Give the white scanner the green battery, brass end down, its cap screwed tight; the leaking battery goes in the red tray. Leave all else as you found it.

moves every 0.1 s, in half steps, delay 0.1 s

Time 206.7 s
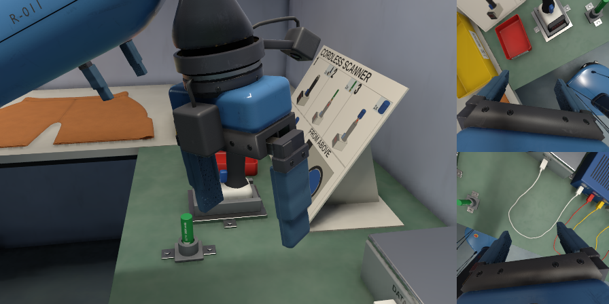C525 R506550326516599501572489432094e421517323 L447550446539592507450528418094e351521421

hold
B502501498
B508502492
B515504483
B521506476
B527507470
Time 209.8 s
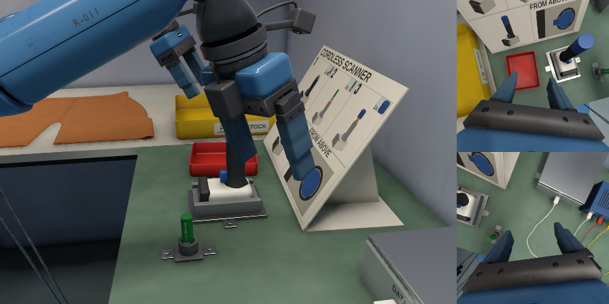C525 R514550360532594509565485426084e422520336 L485554455550586496475510404061e381522437

R488500603500492502500 L495508526485476494500
R488502603497490510497 L497506524487480494500
R486502601494490515500 L498504518490486497500
R484500601494492517500 L499504510494490497500
R482500601494492517500
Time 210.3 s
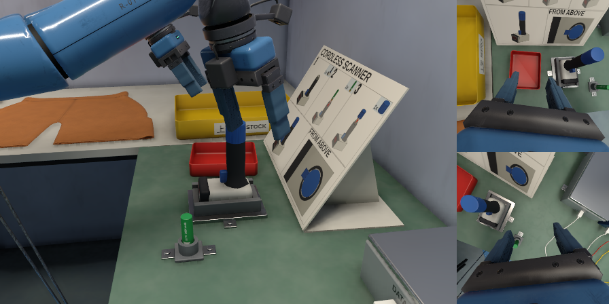C525 R511551389522597507572488432081e431517347 L484556460554584496492500400056e379522436

R482500601492492519496
R484500601492492519500
R485500599494490517500
R486502587496492516500
R488504573496494514500
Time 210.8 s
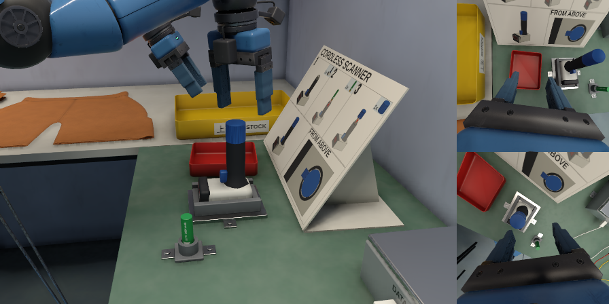C525 R506551416505600501579497438077e443507364 L484556461554584496492500400056e378522436

R490508549499496510500
R495510528499498506497
R499508512500498502497
R500506504502498500497
hold
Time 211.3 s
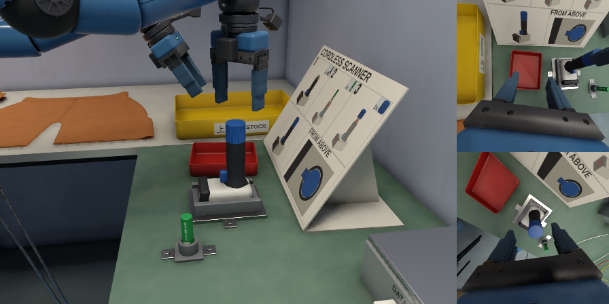C525 R505553424500600500580500440074e446502370 L484556460554584496492500400056e378522436

R500502498500500500500
hold
hold
R500498500
hold
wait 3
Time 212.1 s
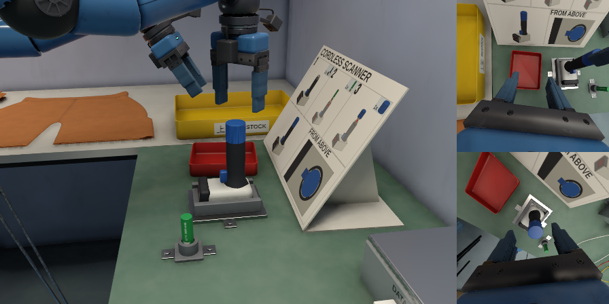C525 R505554423500600500580500440074e446502370 L484556460554584496492500400056e378522436

R498504496500500500497
R495510493500500500491
R493520489500502500500
R494528485500502500482
R494534485
R495538489500500500490
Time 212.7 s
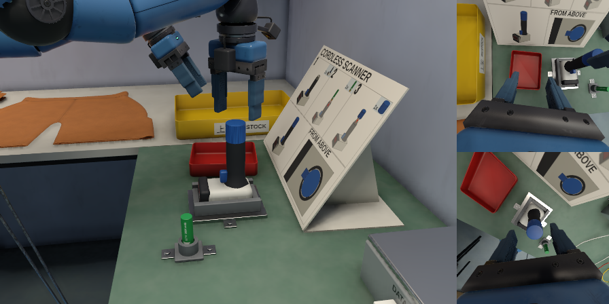C525 R504559421500600500580500440056e444505367 L484556460554584496492500400056e378522436

R497536494
R498530498500502500500
R500520500
R500512500
hold
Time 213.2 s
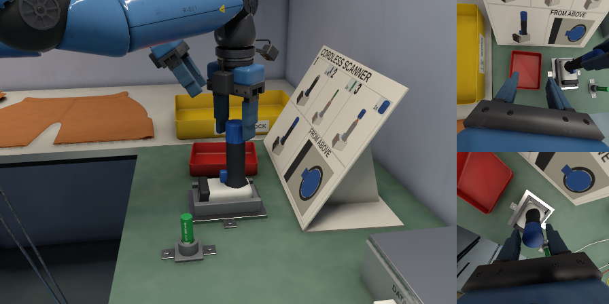C525 R503567420500600500579500439051e444505367 L484556460554584496492500400056e378522436

hold
R500500500500500498460
R500500500500500500460
R500498502500500500460
hold
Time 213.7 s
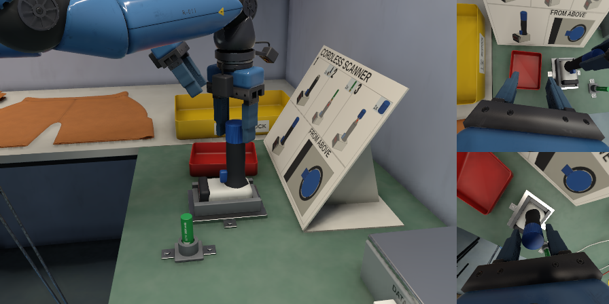C525 R503567420500600500579500439043e444505367 L484556460554584496492500400056e378522436

R498500500500500500463
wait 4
R500500500
hold
hold
R500500500500456500500
R500500500500412500500
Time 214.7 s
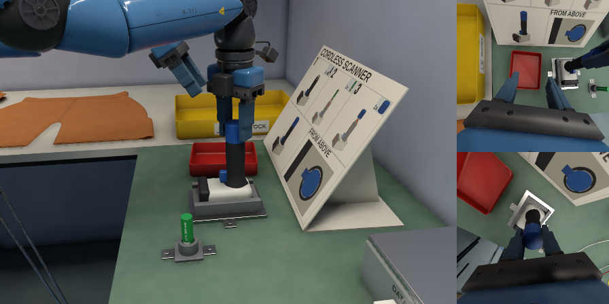C525 R503567420500600500582500442037e444505367 L484556460554584496492500400056e378522436

R500500500500398500500
R500500500500396500500
R500500500500396500500
R500500500500398500500
R500500500500398500500
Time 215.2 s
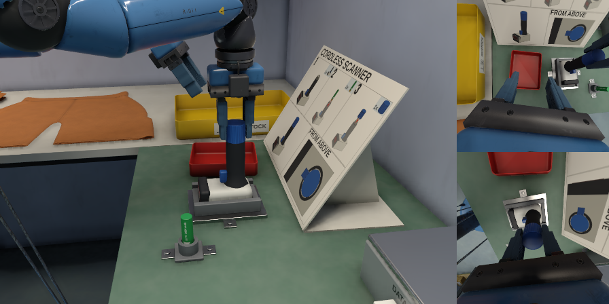C525 R503567420500600500594500535037e444505367 L484556460554584496492500400056e378522436

R500500500500396500500
R500500500500396500500
R500500500500398500500
R502500500500398500500
R502500500500396500500
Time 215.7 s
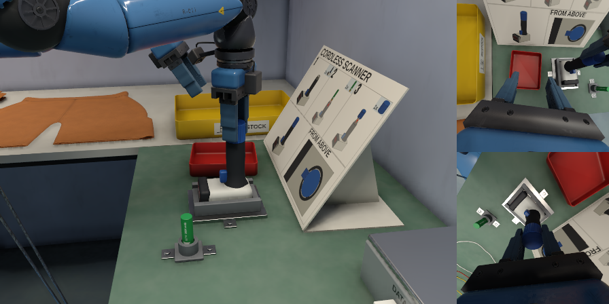C525 R503567420500600500523500597037e444505367 L484556460554584496492500400056e378522436

R500500500500396500500
R500500500500398500500
R500500500500398500500
R500500500500396500500
R500500500500396500500
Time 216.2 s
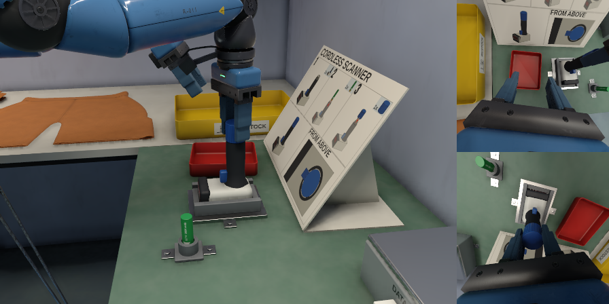C525 R503567420500600500432500573037e444505367 L484556460554584496492500400056e378522436

R500500500500398500500
R500500500500398500500
R500500500500396500500
R500500500500396500500
R500500502500398500500
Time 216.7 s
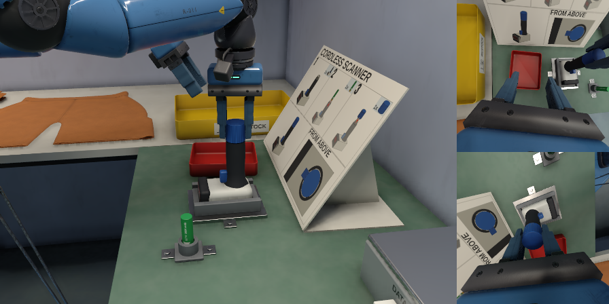C525 R503567420500600500401500483037e444505367 L484556460554584496492500400056e378522436

R500500502500398500500
R500500500500396500500
R500500500500396500500
R500500500500398500500
R500500500500398500500
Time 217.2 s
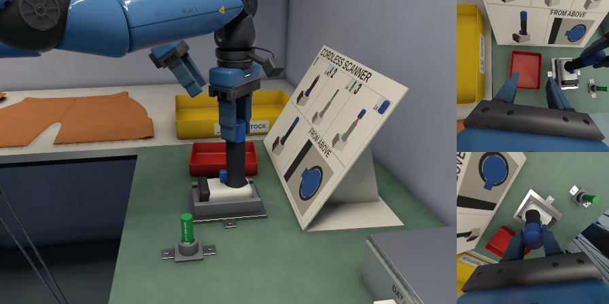C525 R503567420500600500459500409037e444505367 L484556460554584496492500400056e378522436

R500500500500398500500
R500500500500398500500
R500500500500404500510
R500500500500440500500
hold
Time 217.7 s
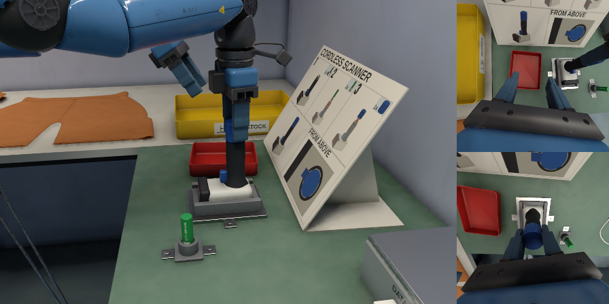C525 R503567420500600500547500412037e444505367 L484556460554584496492500400056e378522436

R500500500500496500500
R500500500500508500500
R498498500500546500500
R498498500500588500500
R500500500500606500500
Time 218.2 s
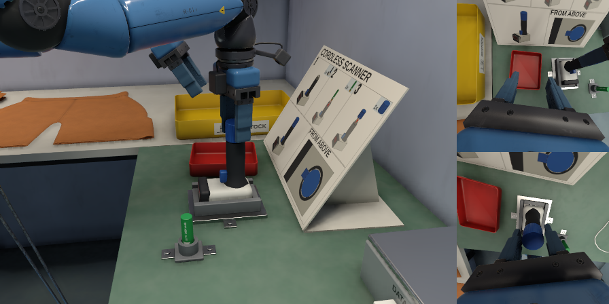C525 R503567420500600500529500404047e444505367 L484556460554584496492500400056e378522436

R500500500500608500500
R500498500500608500500
R500500500500608500500
R500500500500608500500
R500498500500610500500
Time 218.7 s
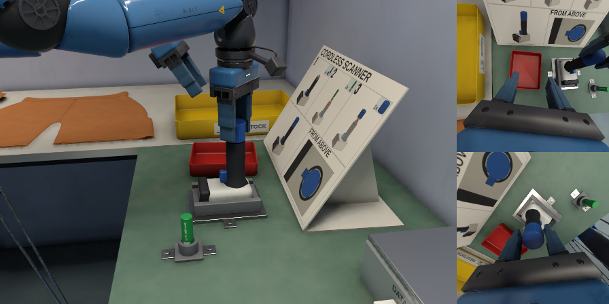C525 R503567420500600500432500426047e444505367 L484556460554584496492500400056e378522436

R500498500500608500500
R500500500500608500500
R498500500500608500500
R498500500500608500500
R500500500500608500500
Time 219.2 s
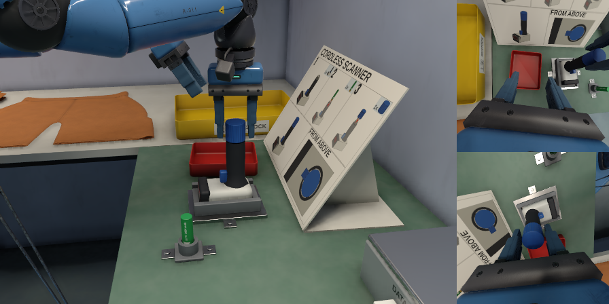C525 R503567420500600500402500521047e444505366 L484556460554584496492500400056e378522436

R500500500500610500500
R500498500500610500500
R500498498500608500500
R500500500502608500500
R500500500502608500500
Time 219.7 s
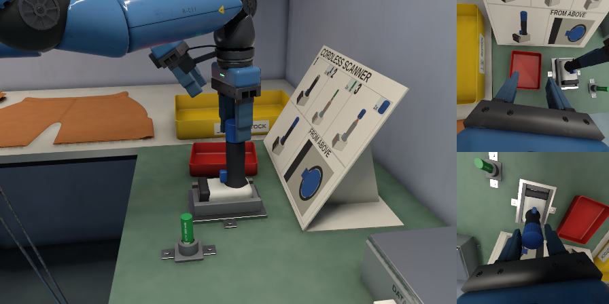C525 R503567420500600500468500595047e444505366 L484556460554584496492500400056e378522436

R500500500500608500500
R500498500500608500500
R498498500500608500500
R498500500500602500500
R500500500500562500500
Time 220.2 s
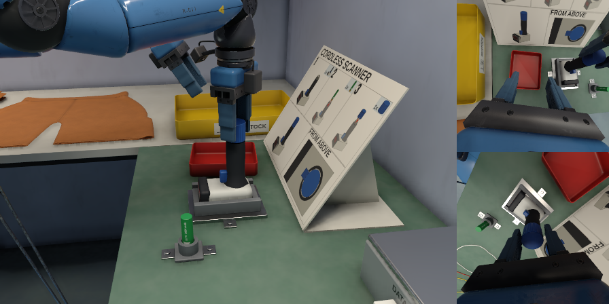C525 R503567420500600500565500576047e444505367 L484556460554584496492500400056e378522436

R500500500500522500500
hold
R500500500500500500460
R500498500500498500460
R500498500500498500460
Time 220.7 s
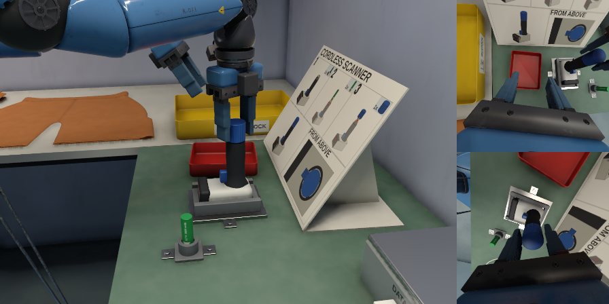C525 R503567420500600500578500563047e444505367 L484556460554584496492500400056e378522436

hold
R500500500500500500460
hold
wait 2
R500500500500454500500
R500500500500408500500
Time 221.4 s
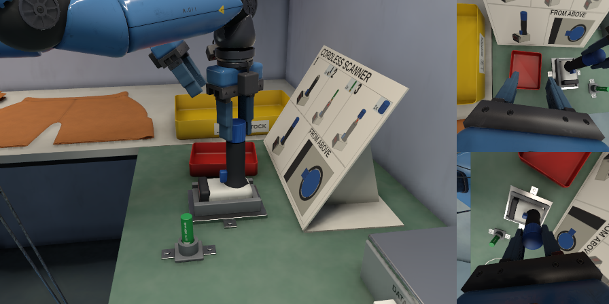C525 R503567420500600500575500567036e444505367 L484556460554584496492500400056e378522436

R500500500500394500500
R500500500500392500500
R500500500500392500500
R500500500500392500500
R500500500500390500500
